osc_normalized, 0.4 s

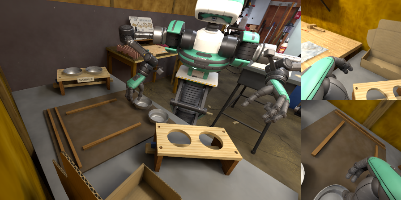R 438 -276 75, -2 7 -100, 83 -55 -6, 25, tips 15 27 124, 24 67 126, 6 67 125, -10 40 66, -22 39 59. L 529 216 244, 43 -54 -72, -85 -51 -12, 77, tips 15 -1 125, 24 -92 126, 6 -94 126, -10 -40 66, -22 -38 60. Base. Camera 1049 -9 502, -81 -24 -53, -35 93 11

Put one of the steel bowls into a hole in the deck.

[-0.005, 0.002, -0.143, 0.000, 0.000, 0.000, 0.47, 0.000, 0.000, 0.000, 0.000, 0.000, 0.000, 0.000, 0.000, 0.000, 0.000, 0.000, 0.000, 0.000, 0.000, 0.000, 0.000, 0.000, 0.000, 0.000, 0.000, 0.000, 0.14, 0.000, -0.088, 0.001, 0.000, 0.091, 0.000, 0.000, 0.096, 0.000, 0.000, 0.000, 0.000, 0.000, 0.000, 0.000, 0.000, 0.000, 0.000]
